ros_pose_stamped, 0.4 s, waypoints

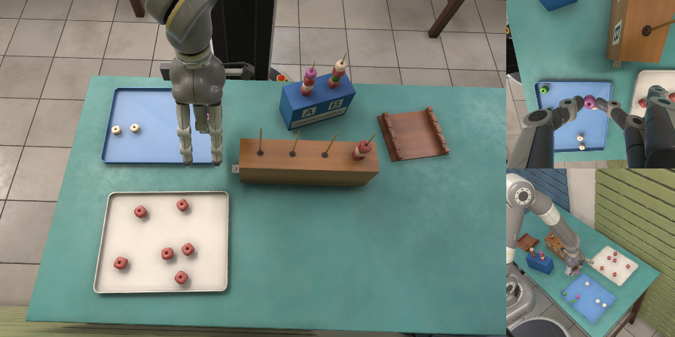R 459 27 917, 6 1 -100, 99 15 6, 17, tips 0 -23 175, 30 106 171, 0 17 177, -30 108 169. Base. Camera 797 183 1512, -36 -5 -93, -17 98 1
pose: {position: {x: 0.4585, y: 0.0273, z: 0.9170}, orientation: {x: 0.652, y: 0.757, z: 0.023, w: 0.020}}
gripper: {position: 0.0169}
thumb: {thumb_x: 0.0000, thumb_y: -0.0231, thumb_z: 0.1749}
index: {index_x: 0.0303, index_y: 0.1063, index_z: 0.1714}
middle: {middle_x: 0.0000, middle_y: 0.0171, middle_z: 0.1770}
ring: {ring_x: -0.0303, ring_y: 0.1082, ring_z: 0.1694}
base: {forward: 0.0000, left: 0.0000, turn_left: 0.000}

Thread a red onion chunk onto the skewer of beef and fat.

pose: {position: {x: 0.4633, y: 0.0753, z: 0.9983}, orientation: {x: 0.653, y: 0.757, z: 0.019, w: 0.018}}
gripper: {position: 0.0024}
thumb: {thumb_x: 0.0000, thumb_y: -0.0165, thumb_z: 0.1730}
index: {index_x: 0.0303, index_y: 0.1087, index_z: 0.1697}
middle: {middle_x: 0.0000, middle_y: 0.0068, middle_z: 0.1732}
ring: {ring_x: -0.0303, ring_y: 0.0991, ring_z: 0.1751}
base: {forward: 0.0001, left: 0.0000, turn_left: 0.000}
